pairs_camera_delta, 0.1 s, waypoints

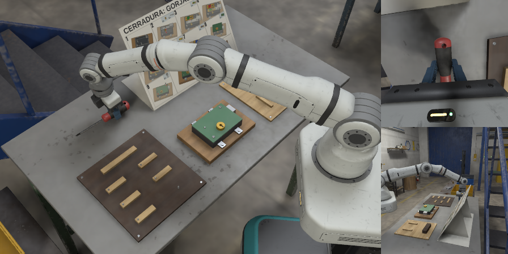R -255 -50 1444, 11 54 83, 64 60 -48, 33. Base. Camera 1124, 0 -62 -78

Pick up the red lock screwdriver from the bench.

position x=-14 y=+43 z=-40 rotation rx=+0.0 ry=+11.8 rz=+14.7 grip=-33 | base forward=+0 left=+0 turn_left=+0.0
